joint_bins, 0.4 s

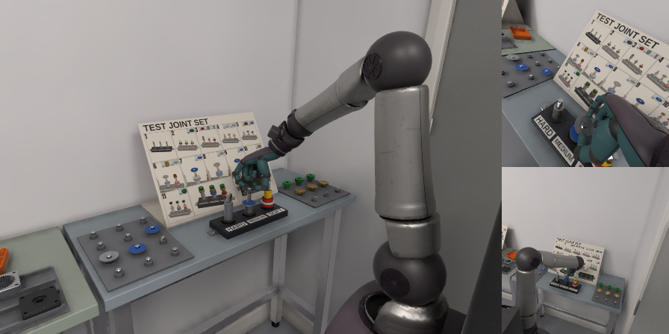R joints 7 13 -24 104 51 52 -62, 506 -93 78, -4 26 -97, 99 17 0, 20, tips 17 22 107, 17 70 108, 6 44 68, -10 41 61, -21 41 55. Torso joints 486. Base. Camera -28 547 428, 61 -73 -32, -76 -64 3

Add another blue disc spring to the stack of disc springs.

132 136 132 136 141 119 111 45 128 128 128 128 128 128 128 128 128 128 128 128 128 128 128 128 128 128 128
